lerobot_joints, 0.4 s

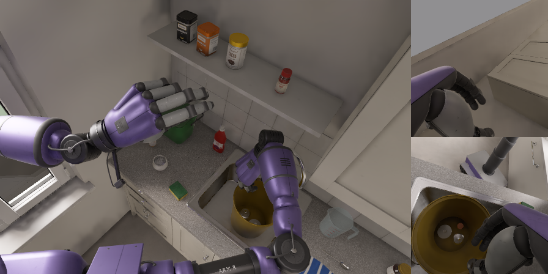R joints 47 88 -43 84 96 -95 -114, 531 -943 1087, 17 -45 -88, -30 82 -48, 34, tips 26 52 217, 41 112 219, 11 112 219, -17 71 116, -37 68 105. L joints 114 -15 -78 90 -23 -33 95, 421 -575 1757, 44 -89 -9, 39 28 -88, 66, tips 26 -36 218, 41 -128 220, 11 -128 219, -17 -70 115, -38 -68 104. Torso joints 586. Camera -101 -496 2292, 61 -14 -78, -11 -99 8
{"right_j1.pos": 46.8, "right_j2.pos": 87.7, "right_j3.pos": -43.5, "right_j4.pos": 84.2, "right_j5.pos": 95.6, "right_j6.pos": -94.9, "right_j7.pos": -113.7, "right_grip.pos": 20, "right_thumb_x.pos": 26.2, "right_thumb_y.pos": 52.2, "right_thumb_z.pos": 217.2, "right_index_x.pos": 41.4, "right_index_y.pos": 111.8, "right_index_z.pos": 219.3, "right_middle_x.pos": 10.8, "right_middle_y.pos": 112.1, "right_middle_z.pos": 219.2, "right_ring_x.pos": -17.1, "right_ring_y.pos": 70.6, "right_ring_z.pos": 115.9, "right_little_x.pos": -37.1, "right_little_y.pos": 68.5, "right_little_z.pos": 104.6, "left_j1.pos": 114.0, "left_j2.pos": -15.1, "left_j3.pos": -78.4, "left_j4.pos": 89.6, "left_j5.pos": -22.7, "left_j6.pos": -32.8, "left_j7.pos": 94.9, "left_grip.pos": 39, "left_thumb_x.pos": 26.1, "left_thumb_y.pos": -36.2, "left_thumb_z.pos": 217.8, "left_index_x.pos": 41.2, "left_index_y.pos": -128.1, "left_index_z.pos": 219.7, "left_middle_x.pos": 10.6, "left_middle_y.pos": -127.8, "left_middle_z.pos": 219.1, "left_ring_x.pos": -17.3, "left_ring_y.pos": -70.4, "left_ring_z.pos": 115.4, "left_little_x.pos": -37.5, "left_little_y.pos": -68.4, "left_little_z.pos": 104.1, "t1.pos": 585.6}

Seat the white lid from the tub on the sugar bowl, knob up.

{"right_j1.pos": 41.9, "right_j2.pos": 93.3, "right_j3.pos": -47.2, "right_j4.pos": 88.9, "right_j5.pos": 98.0, "right_j6.pos": -88.2, "right_j7.pos": -120.1, "right_grip.pos": 20, "right_thumb_x.pos": 26.3, "right_thumb_y.pos": 52.2, "right_thumb_z.pos": 217.2, "right_index_x.pos": 41.4, "right_index_y.pos": 112.0, "right_index_z.pos": 219.4, "right_middle_x.pos": 10.8, "right_middle_y.pos": 112.3, "right_middle_z.pos": 219.3, "right_ring_x.pos": -17.2, "right_ring_y.pos": 70.7, "right_ring_z.pos": 115.5, "right_little_x.pos": -37.2, "right_little_y.pos": 68.8, "right_little_z.pos": 104.5, "left_j1.pos": 114.1, "left_j2.pos": -15.1, "left_j3.pos": -78.4, "left_j4.pos": 89.7, "left_j5.pos": -22.7, "left_j6.pos": -32.8, "left_j7.pos": 94.9, "left_grip.pos": 39, "left_thumb_x.pos": 26.2, "left_thumb_y.pos": -35.9, "left_thumb_z.pos": 217.9, "left_index_x.pos": 41.8, "left_index_y.pos": -128.3, "left_index_z.pos": 219.0, "left_middle_x.pos": 10.6, "left_middle_y.pos": -128.0, "left_middle_z.pos": 219.1, "left_ring_x.pos": -17.3, "left_ring_y.pos": -70.5, "left_ring_z.pos": 115.5, "left_little_x.pos": -37.2, "left_little_y.pos": -68.6, "left_little_z.pos": 104.3, "t1.pos": 585.7}
